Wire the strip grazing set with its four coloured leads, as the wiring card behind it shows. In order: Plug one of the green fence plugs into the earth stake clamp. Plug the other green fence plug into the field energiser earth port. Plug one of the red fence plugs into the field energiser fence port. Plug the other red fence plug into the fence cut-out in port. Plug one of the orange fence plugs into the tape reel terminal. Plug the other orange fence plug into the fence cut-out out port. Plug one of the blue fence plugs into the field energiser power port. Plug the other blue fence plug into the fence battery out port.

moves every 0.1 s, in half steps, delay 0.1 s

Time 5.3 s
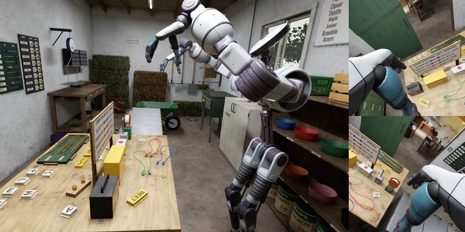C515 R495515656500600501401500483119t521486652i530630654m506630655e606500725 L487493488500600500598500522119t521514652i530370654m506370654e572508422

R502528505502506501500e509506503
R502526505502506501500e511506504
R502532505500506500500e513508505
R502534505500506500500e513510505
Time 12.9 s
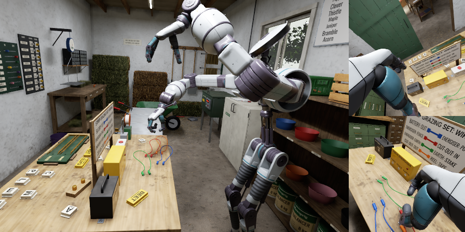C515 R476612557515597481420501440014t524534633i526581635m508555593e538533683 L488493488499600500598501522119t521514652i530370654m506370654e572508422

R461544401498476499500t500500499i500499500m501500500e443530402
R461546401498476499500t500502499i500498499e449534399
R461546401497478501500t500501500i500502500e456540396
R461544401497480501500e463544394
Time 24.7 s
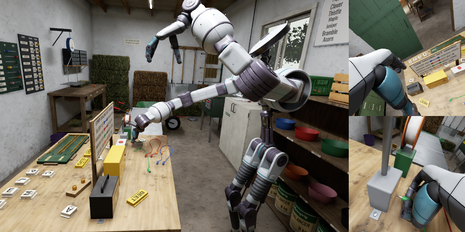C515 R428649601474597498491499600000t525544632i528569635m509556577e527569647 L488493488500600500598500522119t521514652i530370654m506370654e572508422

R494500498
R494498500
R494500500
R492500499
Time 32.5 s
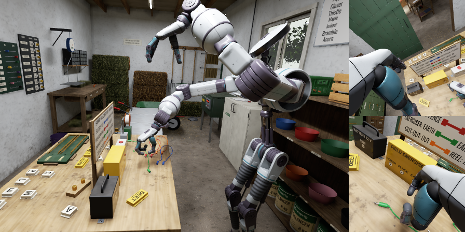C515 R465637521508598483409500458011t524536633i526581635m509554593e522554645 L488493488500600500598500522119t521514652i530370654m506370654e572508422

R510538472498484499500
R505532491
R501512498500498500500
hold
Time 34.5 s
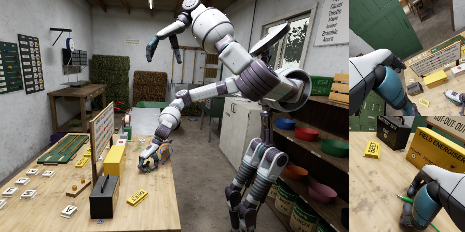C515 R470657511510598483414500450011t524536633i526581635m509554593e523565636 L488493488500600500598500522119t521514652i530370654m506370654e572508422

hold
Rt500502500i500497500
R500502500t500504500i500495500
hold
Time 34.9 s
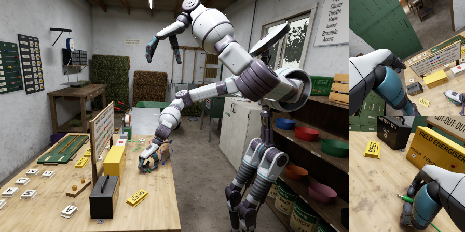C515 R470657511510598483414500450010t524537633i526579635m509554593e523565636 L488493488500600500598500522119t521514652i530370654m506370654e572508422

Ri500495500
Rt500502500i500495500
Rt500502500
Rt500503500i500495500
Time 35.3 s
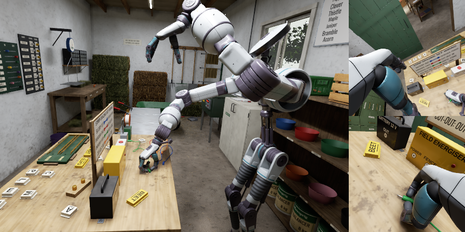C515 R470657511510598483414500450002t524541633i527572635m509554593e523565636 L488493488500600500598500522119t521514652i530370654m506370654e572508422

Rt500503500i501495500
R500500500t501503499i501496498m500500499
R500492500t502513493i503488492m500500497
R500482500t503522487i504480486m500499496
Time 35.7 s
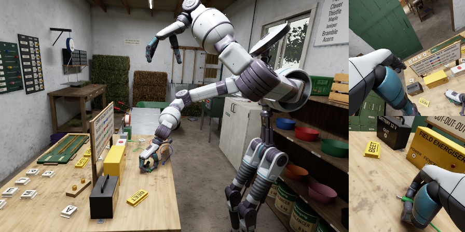C515 R470657511510598483414500450000t524543633i528570635m509554592e523565636 L488493488500600500598500522119t521514652i530370654m506370654e572508422

R498470499500506500500t504525486i505478485m500500496
R500468500501512498500t504525486i504477485m500500496
R502476501501522496500t504522489i504480488m500500496
R500486500501532496500t503518491i503483490m500500496e499508491
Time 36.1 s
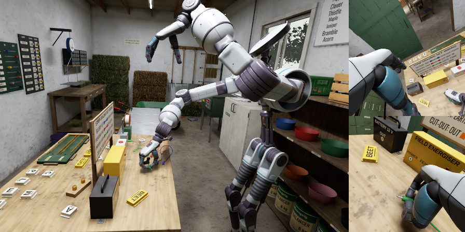C515 R470651511509598483411501455000t524544632i527569634m509554587e523564637 L488493488500600500598500522119t521514652i530370654m506370654e572508422

R501492498501538496500t503514493i503486492m500500496e501512485
R500492500501538496500t503515493m500500496e500514481
R498490499502538494500t504517491i503483490m500500496e501512479
R502496501502538494500t504520489i503481488m500500496e500514477
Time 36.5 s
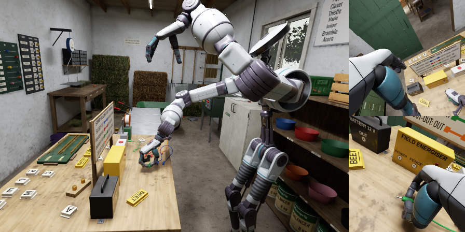C515 R470649511508598481402504480000t523544632i528569635m509554582e523566635 L488493488499600500598501522119t521514652i530370654m506370654e572508422

R502496501501538496500t505523487i505479486m500501497
R499494502501538496500t505525485i505477484
R497494501502538494500m500501499
R497494501502538494500e498506470
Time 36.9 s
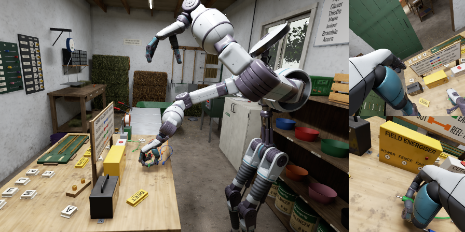C515 R470648512506598479401508507000t524545632i528569635m509555579e523569631 L488493488500600500598500522119t521514652i530370654m506370654e572508422

R499498502501538496500
R499496502499538496500
R499498504499538496500
R499498504499538496500e500508470
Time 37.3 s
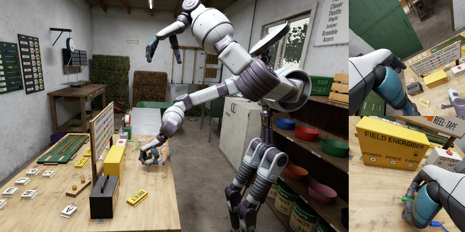C515 R469647512504597477407512534000t524545632i528569635m509556578e524572626 L488493488500600500598500522119t521514652i530370654m506370654e572508422

R497496503499538496500
R497496503499538496500
R497498501499536496500
R497500503498536495500
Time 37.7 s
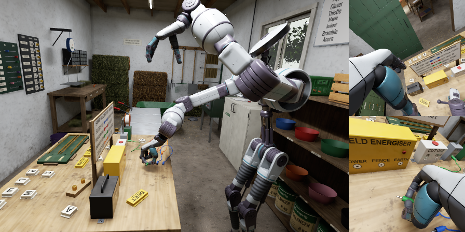C515 R468646513500597475422516560000t524545632i528569635m509556578e524575618 L488493488500600500598500522119t521514652i530370654m506370654e572508422

R499500504497538497500t505523486i505478485e504510472
R498498506497538497500t505519489i504481488
R497496503499538497500t504516492i503484491m500501499
R497500503497538497500
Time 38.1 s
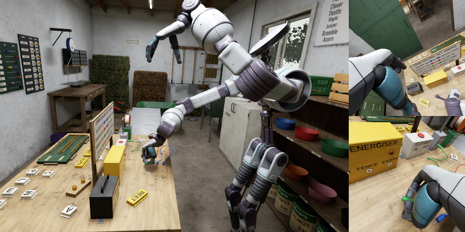C515 R468646514495596473442519579000t524545632i527569635m509556578e525577613 L488493489500600500598500522119t521514652i530370654m506370654e572508422

R497502503497538497500
R496500505497538497500t503514493i502487492e504508476
R497498503496538499500t504516491i503484490m500499501
R496498505496538499500t503513494i502487493m500499500
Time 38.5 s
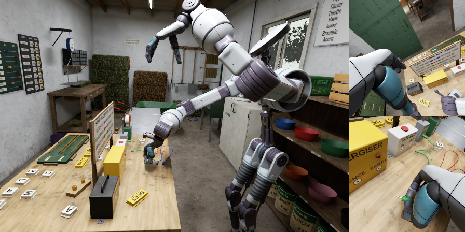C515 R467646515491596472463522590000t524544632i527569635m509557578e526580609 L488493488500600500598500522119t521514652i530370654m506370654e572508422

R496500505496536499500t503512494i502488493
R494500506498534499500t503515493i503486492
R490500511498526499500
R488500511498516499500t503511495i502489494
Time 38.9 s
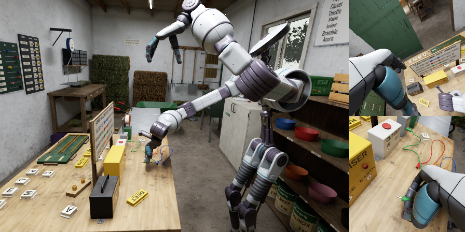C515 R465646516484595473489525596000t524544633i528569635m509556578e528583604 L488493488500600500598500522119t521514652i530370654m506370654e572508422

R490498509
R497498503500502500500m500500501
hold
hold
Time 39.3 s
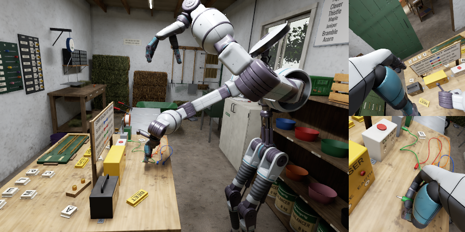C515 R464645517483595473492526596000t524544633i527569635m509556578e528583604 L488493489500600500598500522119t521514652i530370654m506370654e572508422

R479506499
R458510500e492484480
R441512500e489478471
R434514500500500500500t503514493i503487492e491478465
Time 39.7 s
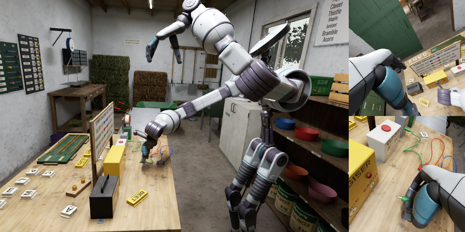C515 R458647517483595473492526596000t524544633i527569635m509556578e528581602 L488493488499600500598501522119t521514652i530370654m506370654e572508422

R441512498t503517491i503484490
R448506499t504519490i504482489
R458502498t504522488i502480487
R468502499t505524486i503478485
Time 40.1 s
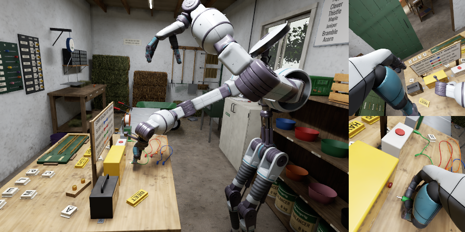C515 R445649517484595473492526596000t524544633i527569635m509556578e526576593 L488493488500600500598500522119t521514652i530370654m506370654e572508422

R482498498t505525485i505477484
Rt505523486i505478485
R500500500t504520489i504481488m500501498
Rt504516492i503484491m500501497
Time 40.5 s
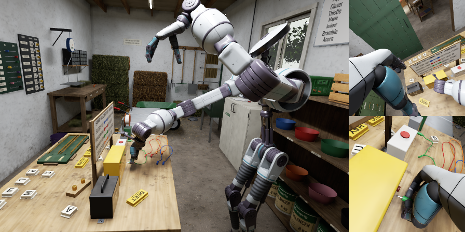C515 R443649517483595473492526596000t524545632i527569635m509556578e526575591 L488493488500600500598500522119t521514652i530370654m506370654e572508422

Rt503512494i502488493
Rt503511495i502489494m500500499
R498500499m500500502
R494500498
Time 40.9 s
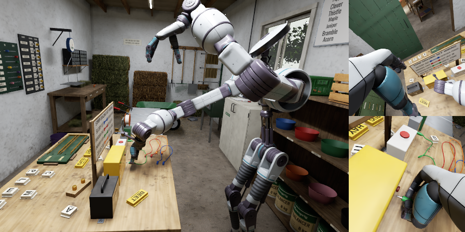C515 R443649517483595473492526596000t524544633i527569635m509557576e526576591 L488493488500600500598500522119t521514652i530370654m506370654e572508422

R492500497
R492500499
R494500500
R494500500
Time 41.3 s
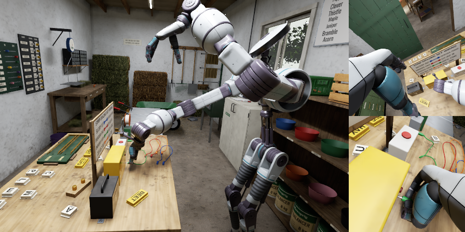C515 R441649517483595473492526596000t524544633i527569635m509557578e526575590 L488493488500600500598500522119t521514652i530370654m506370654e572508422

R496500499
hold
hold
hold
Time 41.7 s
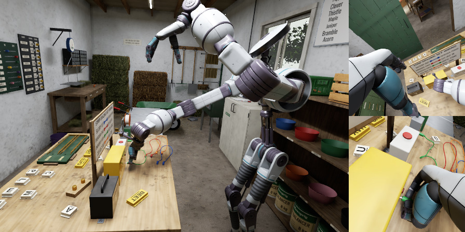C515 R441649516483595473492526596000t524544633i527569635m509557578e526575589 L488493488500600500598500522119t521514652i530370654m506370654e572508422

R492500497501506498500
R487498495501510496500
R485498495501510496500t503513493i502488493m500499501
R482500498501510498500t504515492i503485491
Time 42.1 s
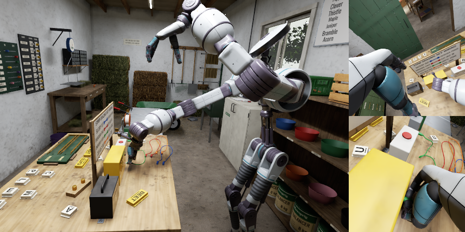C515 R439649516484595474497526597000t524544633i527569635m509556578e526573584 L488493488499600500598501522119t521514652i530370654m506370654e572508422

R482500498501510498500t504518490i504483489
R481498500501510498500t504520489i504481488
R477498498501510498500t506522487i504478485
R479502499501510498500t506525485i505477484e503470456
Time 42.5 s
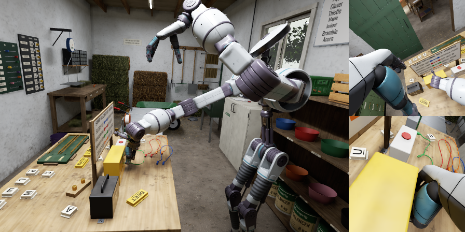C515 R437649515484596476505525597000t522545632i527569635m509556579e527570577 L488493489499600500598501522119t521514652i530370654m506370654e572508422

R483500500t505524485i505476483
R483500500500502500500
hold
hold
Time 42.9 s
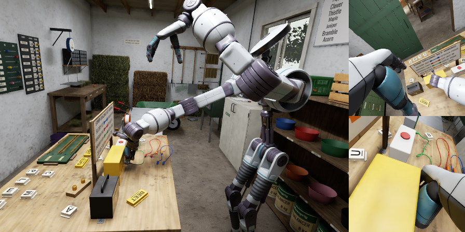C515 R436649515483596476507525596000t520546632i528570635m509556579e527568574 L488493489499600500598501522119t521514652i530370654m506370654e572508422

R491500501500494500500
R495500502499486502500
R499500504499482504500
R503500503499484504500
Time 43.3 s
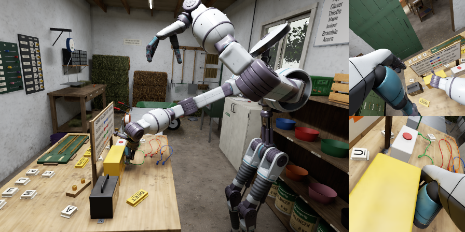C515 R436649515483595475502526597000t521546632i528569635m509556579e526569578 L488493488499600500598501522119t521514652i530370654m506370654e572508422

R503500503499490502500
hold
hold
R500500500500498500500t504518490i503481488
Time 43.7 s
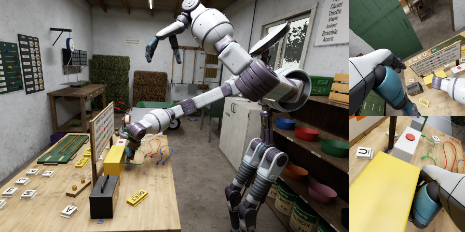C515 R437649516483595474496526596000t522545632i528569635m509556579e526571583 L487493488500600500598500522119t521514652i530370654m506370654e572508422

Rt501507497i501493497
Rt500499500i500499500
Ri500501500
Rt500500499
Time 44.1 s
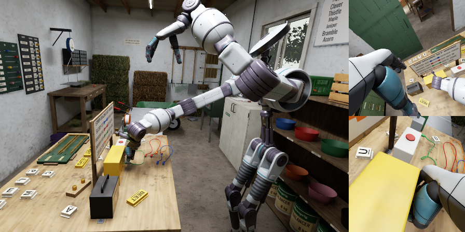C515 R437648516483595474495526596000t522543633i528570636m509556579e526571583 L488493489500600500598500522119t521514652i530370654m506370654e572508422

Rt500500499i500501499
Rt500498500i499503500
Rt501493500i499508500m500499504
Rt502490501i498511500m500500507
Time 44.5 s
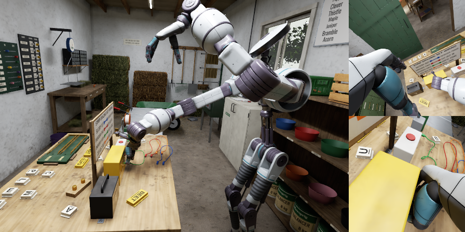C515 R437649516483595474495526596004t522541632i527574635m509555580e526571583 L488493488500600500598500522119t521514652i530370654m506370654e572508422

Rt502493501i499507500m500500507
Rt501499501i499502500m500500508
Rm500500507
Rm500499506
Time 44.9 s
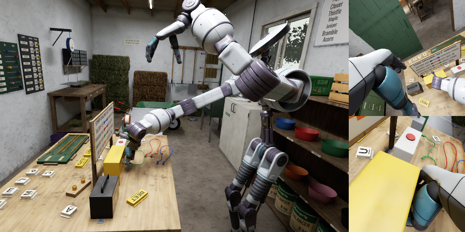C515 R437649516483595474495526596012t524535633i526581635m509555590e526571583 L488493488500600500598500522119t521514652i530370654m506370654e572508422

hold
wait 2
R502500501
R514500503
R526502505
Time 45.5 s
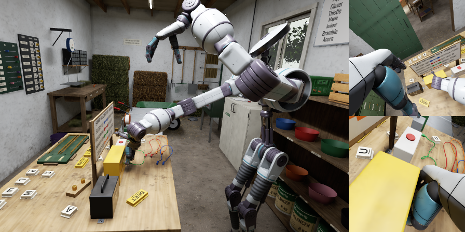C515 R437649516483595474495526596011t524536633i526581635m509554593e526571583 L488493488500600500598500522119t521514652i530370654m506370654e572508422

R532502505
R529500502
R519500500
hold
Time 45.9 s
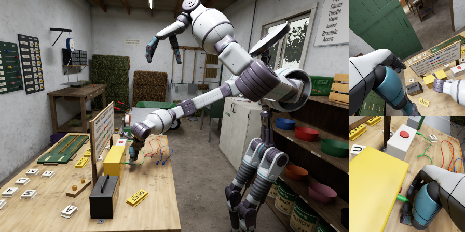C515 R443649517483595474495526596011t524536633i526581635m509554593e526575590 L488493489500600500598500522119t521514652i530370654m506370654e572508422

hold
hold
R510480501e493490514
R523460506500498500500e488490534
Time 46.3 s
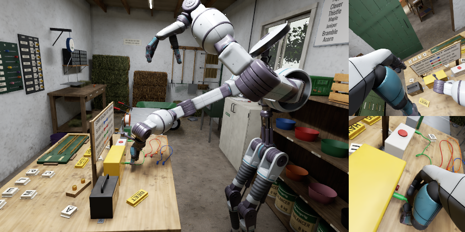C515 R444649516483595474495526596011t524536633i526581635m509554593e526575590 L488493488500600500598500522119t521514652i530370654m506370654e572508422

R536446525503490503500e486494569
R547454546505482504500e490502596
R545470565508474507500e495502611
R539484571507468509500e501498613
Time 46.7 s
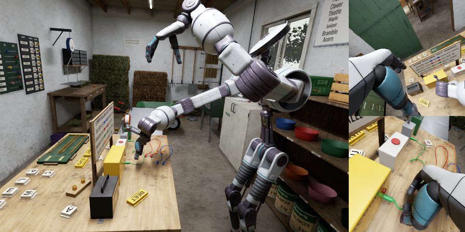C515 R451640521483595474488524596011t524536633i526580635m509554593e524574603 L488493488500600500598500522119t521514652i530370654m506370654e572508422

R535496570507464509500
R532500564507464509500
R532500560507466509500
R531498557507466511500
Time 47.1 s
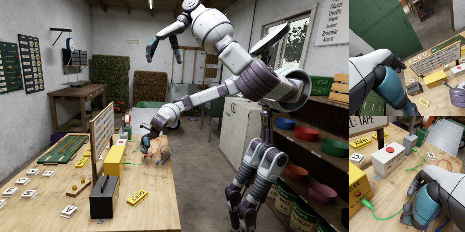C515 R458638535482595476464516592011t524536633i526580635m509554593e525573626 L488493489500600500598500522119t521514652i530370654m506370654e572508422

R530496559505466510500e515482596
R530498559504464512500e518478600
R531496564502466513500e526478602
R534500567502466511500e533480605
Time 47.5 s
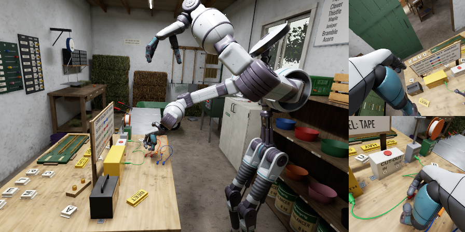C515 R465638547480595475441508580011t524536633i526580635m509554593e528570646 L488493488500600500598500522119t521514652i530370654m506370654e572508422

R535506570500468511500e541480606
R536520568500470511500e546486597
R525532549499478508500e537496568
R514540526499486504500e523506536
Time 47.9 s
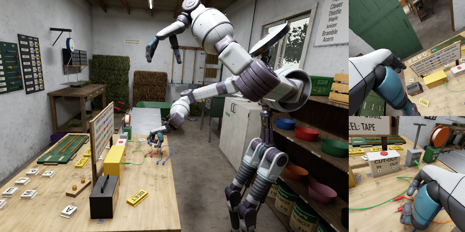C515 R472639561478593471423501564011t524536633i526580635m509554593e536567667 L488493489500600500598500521119t521514652i530370654m506370654e572508422

R506530508
hold
hold
hold
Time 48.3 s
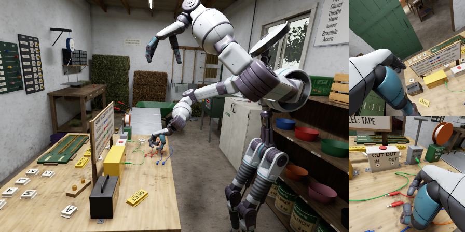C515 R474645564478593469419500559011t524536633i526580635m509554593e539567672 L487493488500600500598500522119t521514652i530370654m506370654e572508422

hold
hold
R489514488500496500500
R481528476500494500500
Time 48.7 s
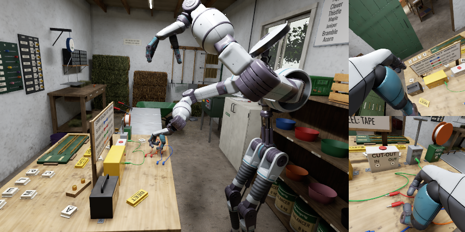C515 R474644565478593469420500559011t524536633i526580635m509554593e539567672 L488493489499600500598500522119t521514652i530370654m506370654e572508422

R478538471500492500500
R480538474500492500500
R486536485e496512482
R496530494499498502500e498508489
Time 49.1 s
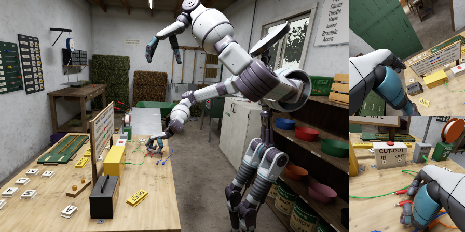C515 R470652559480593468416501555011t524536633i526580635m509554593e537571666 L487493488500600500598500522119t521514652i530370654m506370654e572508422

R500524500
R502520501
R500510500
hold
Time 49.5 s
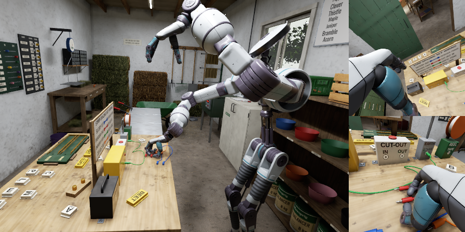C515 R470657559480593468416500554011t524536633i526580635m509554593e538573665 L488493489500600500598500522119t521514652i530370654m506370654e572508422

hold
Rt501500500
hold
hold
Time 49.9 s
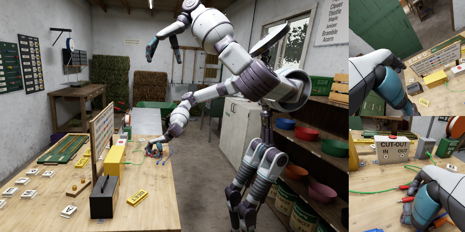C515 R469657559479592468416500554011t524536633i526580635m509554593e538573665 L488493488500600500598500522119t521514652i530370654m506370654e572508422

Rt500501500i500497500
Rt500504500i501495500
hold
Ri501495500
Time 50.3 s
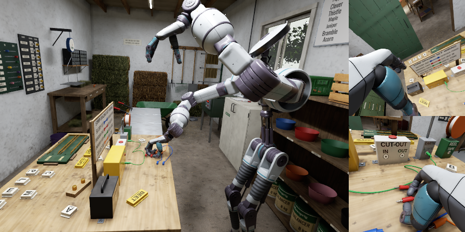C515 R469657559479592468416500554009t524537633i526578635m509554593e538573665 L488493488500600500598500522119t521514652i530370654m506370654e572508422

Rt499502500i500495500
Ri500495500
Rt500501499i500497499
Rt502513494i503487493m500500497
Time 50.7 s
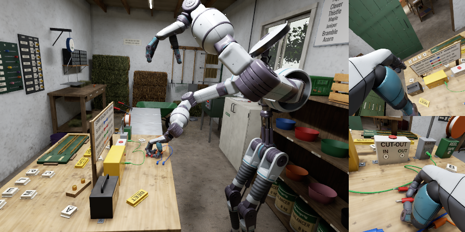C515 R469657559479592468416500554003t524540633i527573636m509554593e538573665 L488493488500600500598500522119t521514652i530370654m506370654e572508422

Rt503523488i504479486m500499496
Rt504525487i505478486
Rt502520490i503481489m500500496
Rt502517492i503483491m500500496
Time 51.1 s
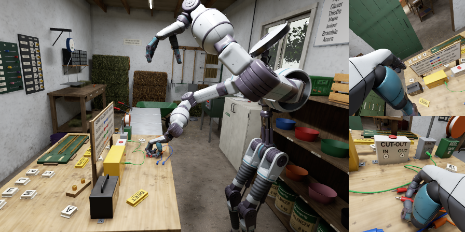C515 R469657559479592468416500554000t525544632i528570634m509553589e538573665 L488493488500600500598500522119t521514652i530370654m506370654e572508422

Rt501513494i503486493m500500496
Rt501512494i503487493m500500496
Rm500500496
hold
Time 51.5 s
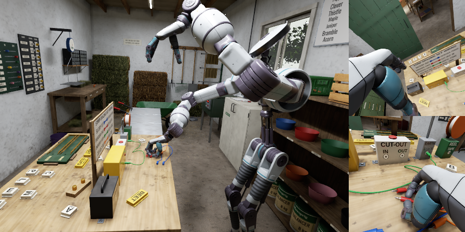C515 R470657559479592468416500554000t525544633i530569636m509554584e538573665 L488493488500600500598500522119t521514652i530370654m506370654e572508422

Rt501514493i500486492m500500497
Rt501513494i500487493m500501497
R500496500
R500484500m500502498
